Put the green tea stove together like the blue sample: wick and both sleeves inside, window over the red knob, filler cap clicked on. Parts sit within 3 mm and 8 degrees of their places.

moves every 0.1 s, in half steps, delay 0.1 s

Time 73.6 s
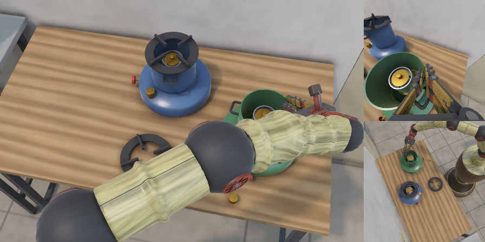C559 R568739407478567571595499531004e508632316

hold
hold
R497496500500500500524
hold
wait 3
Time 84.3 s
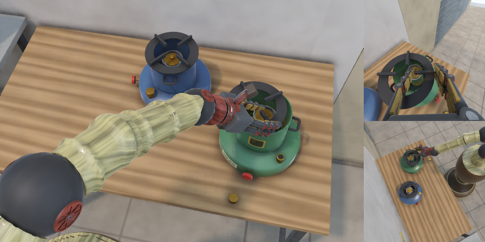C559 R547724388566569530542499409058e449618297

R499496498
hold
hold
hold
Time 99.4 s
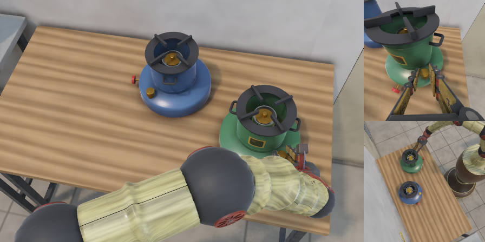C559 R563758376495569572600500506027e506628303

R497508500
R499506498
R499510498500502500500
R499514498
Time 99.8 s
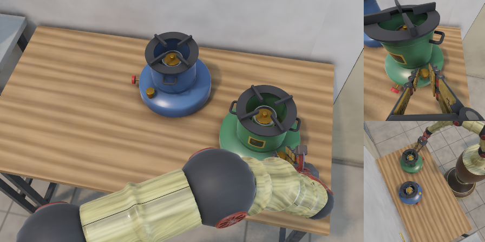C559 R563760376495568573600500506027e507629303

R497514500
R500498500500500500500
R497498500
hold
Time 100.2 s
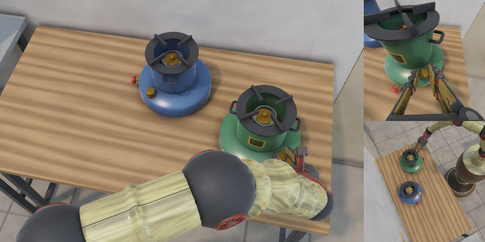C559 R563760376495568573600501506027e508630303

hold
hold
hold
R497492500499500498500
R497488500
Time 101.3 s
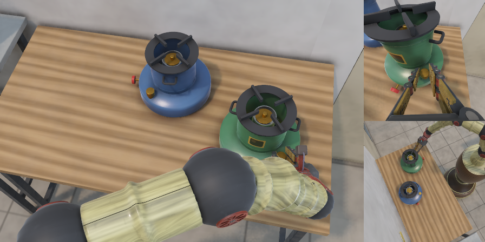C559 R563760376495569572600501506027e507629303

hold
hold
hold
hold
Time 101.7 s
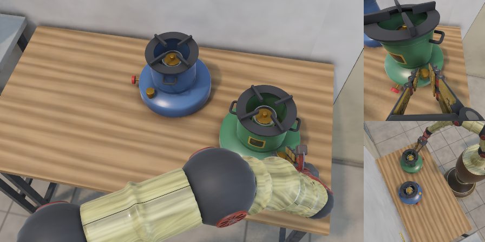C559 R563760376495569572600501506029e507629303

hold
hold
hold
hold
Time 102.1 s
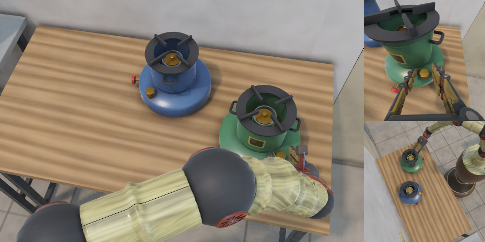C559 R563760376495569572600501506046e507629303

hold
hold
R496496498
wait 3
R500478487
R503458472
R515438449
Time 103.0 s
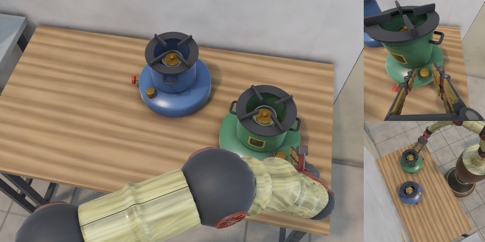C559 R564758375495569572600501506046e507628302

R523430433500500500540
R534428424500500500540
R535430423500500500540
R535436425500498500540
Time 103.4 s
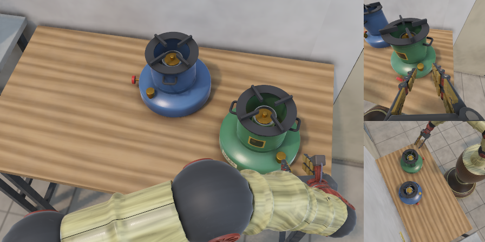C559 R569744361496569573600500505046e504619294

R533440432500498500540
R526454446500498500540
R518466462500500500540
R506482479498500501535
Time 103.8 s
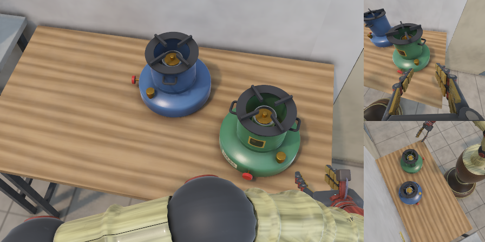C559 R576733348496568573600500506069e504614286

hold
hold
hold
hold
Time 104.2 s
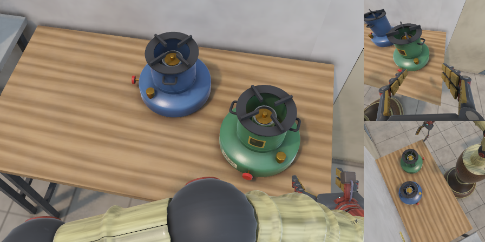C559 R577732347496569572600501506100e504613285

hold
hold
hold
hold
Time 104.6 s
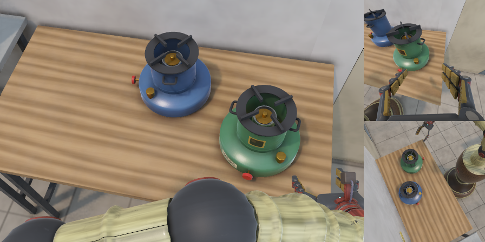C559 R577732347496569572600500506100e504613285

hold
hold
hold
hold
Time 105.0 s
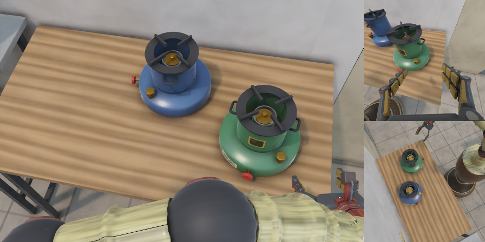C559 R577732347496569572600500506100e504613285

done
